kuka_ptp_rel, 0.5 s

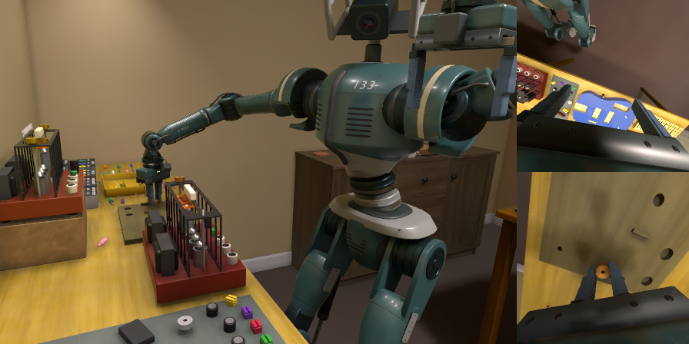R joints 51 79 -72 73 -91 68 -123, 390 -581 17, 0 0 -100, 90 44 0, 24. L joints 23 126 11 123 -42 99 -148, 252 332 408, 0 0 -100, 0 100 0, 110. Torso joints 419. Base. Camera 767 612 437, -54 -80 -25, -83 56 2

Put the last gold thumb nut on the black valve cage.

R: PTP_REL {A1 5.49, A2 4.13, A3 4.20, A4 9.70, A5 -1.36, A6 10.20, A7 5.74}
R: GRIP(0.0)
